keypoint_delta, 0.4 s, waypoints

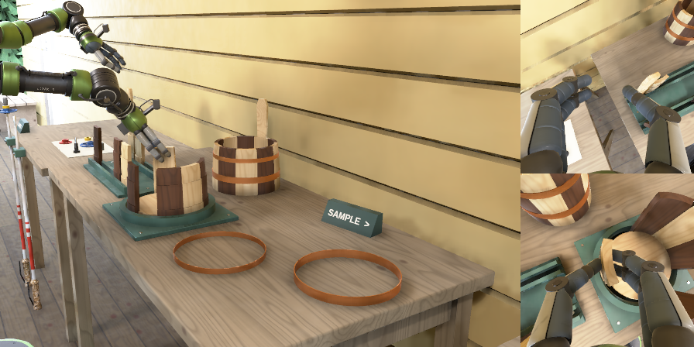R -261 342 1401, 61 80 1, 16 -12 -98, 6, tips 0 -13 144, 12 10 146, -12 9 146. L -498 151 1910, 69 70 17, 4 21 -98, 43, tips 0 31 146, 12 -30 147, -12 -30 147. Base. Camera 481, 0 27 96, 100 0 0

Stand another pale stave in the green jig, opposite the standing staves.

R500512500501498494499500506t500528485i500474486m500475486 L500500500500501496499499505t500500500i500500500m500500500 B500500500
